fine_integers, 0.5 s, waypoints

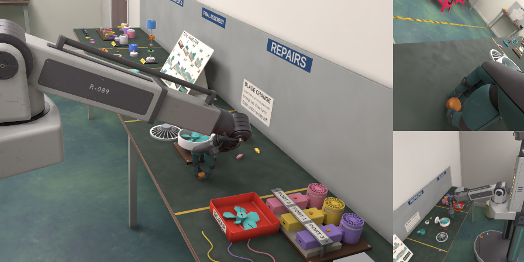R 580 -50 16, 0 0 -100, -17 99 0, 16, tips 15 30 122, 24 61 123, 6 61 123, -8 30 74, -17 31 65. Base. Camera -156 -884 712, 58 69 -44, 78 -62 7
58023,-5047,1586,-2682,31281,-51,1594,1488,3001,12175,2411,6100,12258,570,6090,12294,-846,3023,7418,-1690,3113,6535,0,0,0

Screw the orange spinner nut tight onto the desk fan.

58102,-5040,7452,-3416,31279,-64,94,1615,4492,11727,2279,5379,12102,572,5192,11890,-831,2840,6742,-1650,3012,5893,-13,3,0
